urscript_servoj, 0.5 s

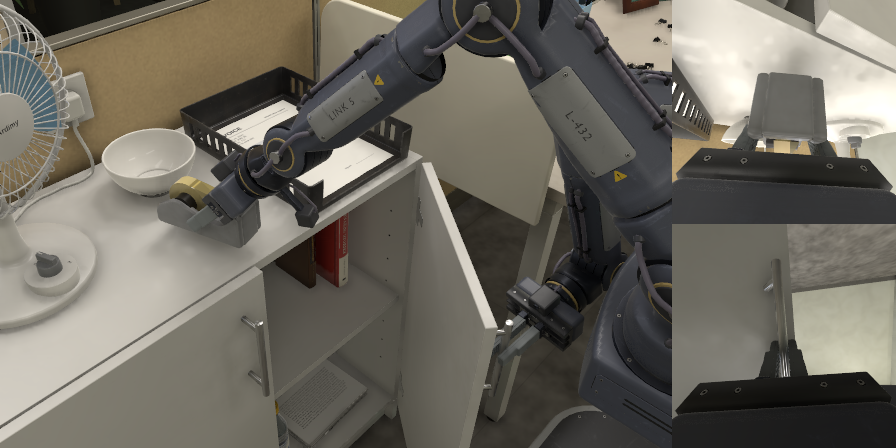R joints -45 99 -16 114 -35 -91 -10, 267 172 693, 15 95 -26, -99 16 0, 12. L joints -3 46 -28 87 -9 0 11, 665 379 860, 67 20 -71, -29 96 0, 58. Torso joints 467. Camera 8 794 1450, 54 -56 -63, -72 -70 0
servoj([-0.7822, 1.7324, -0.2789, 1.9928, -0.6085, -1.5966, -0.1709]) # right
rq_move(228) # right
servoj([-0.0573, 0.8046, -0.4953, 1.5222, -0.1617, -0.0057, 0.1849]) # left
rq_move(121) # left
set_torso([0.467])

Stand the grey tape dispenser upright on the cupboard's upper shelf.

servoj([-0.7865, 1.7349, -0.2735, 1.9898, -0.6099, -1.5957, -0.1733]) # right
rq_move(255) # right
servoj([-0.0754, 0.7756, -0.5047, 1.5590, -0.1665, -0.0177, 0.1796]) # left
rq_move(144) # left
